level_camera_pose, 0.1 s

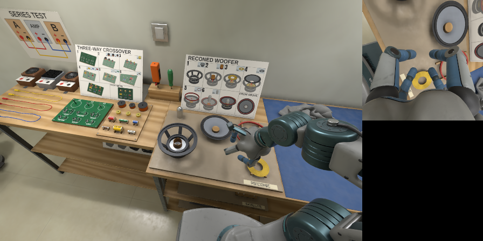R 220 530 327, -15 92 36, 94 2 34, 50, tips 0 -34 158, 35 0 158, 0 34 157, -35 0 157. Base. Camera 655, 0 75 67, 100 0 0
R555633332485592536594502534050t500500500i500500500m500500500r500500500 B500500500

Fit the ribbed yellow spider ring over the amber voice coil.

R566637329492597523596501528050m500499500
